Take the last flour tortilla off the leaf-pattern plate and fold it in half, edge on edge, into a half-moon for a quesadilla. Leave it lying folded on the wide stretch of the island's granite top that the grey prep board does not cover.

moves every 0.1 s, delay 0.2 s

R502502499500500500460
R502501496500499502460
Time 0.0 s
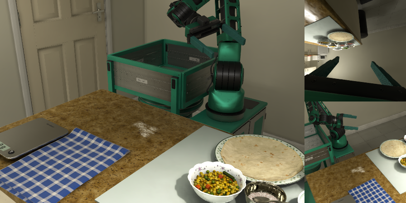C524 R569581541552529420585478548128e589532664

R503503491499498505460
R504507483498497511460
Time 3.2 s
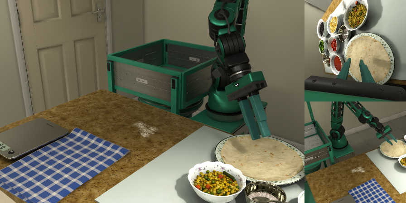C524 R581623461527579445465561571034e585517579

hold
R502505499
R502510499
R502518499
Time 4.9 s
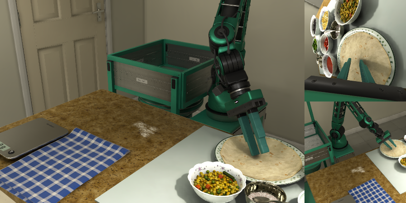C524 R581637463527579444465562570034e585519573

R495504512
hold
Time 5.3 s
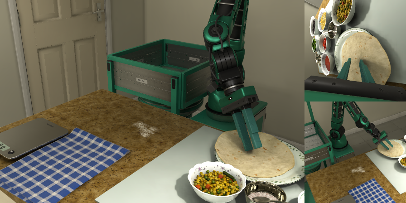C524 R578637469527578444465562570034e584518577

hold
R500503500
R500499501
R499493503
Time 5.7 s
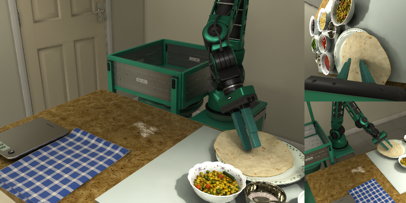C524 R578637469527579445465562570034e584518577

R495486511
R490483521
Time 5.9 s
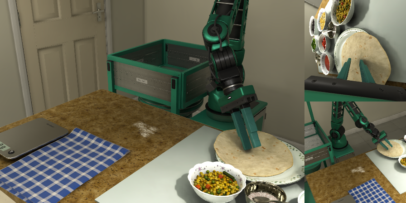C524 R578635470527579445465562570034e584517579

R486487530
R484494536
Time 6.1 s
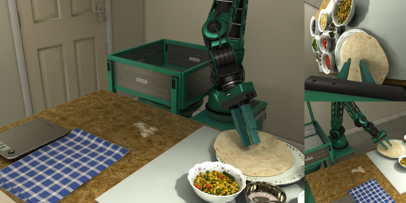C524 R575631474527579445465562570034e584516585

R482496539
R482498539
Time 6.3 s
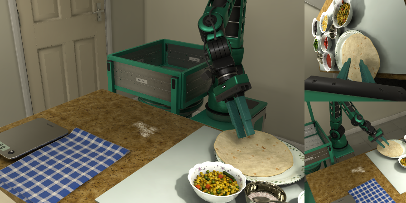C524 R572630482527579445465562570034e583515593

R486507532
R492516520
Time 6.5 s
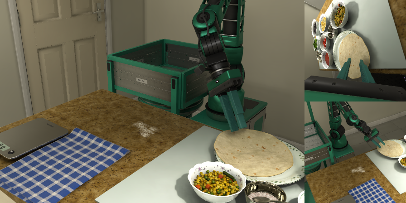C524 R569629489527579444465562570034e582515600

R497520507
R502518495
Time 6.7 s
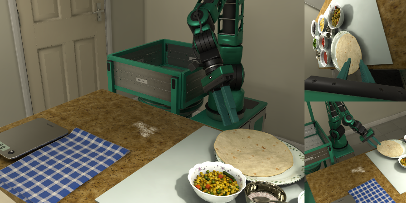C524 R566631495527579444465562570034e582515602

R505513489
R506506489
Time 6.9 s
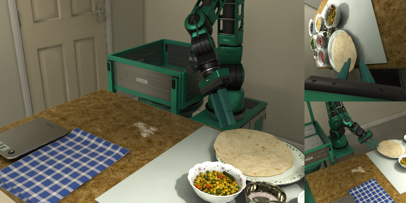C524 R565635496527579445465562570034e582515598

R504502493
hold
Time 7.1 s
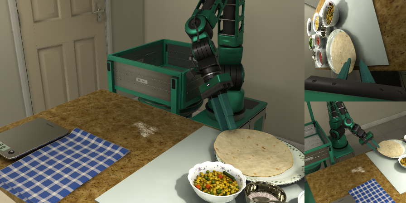C524 R566637494527579445465562570034e582515595

hold
hold
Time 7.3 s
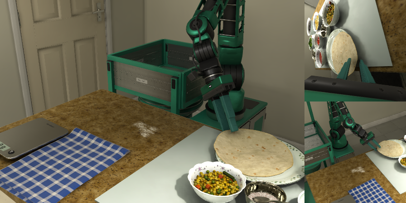C524 R567637493527579445465561570034e582515595

R501502499500500500497
R501502499500500500497
R501501499
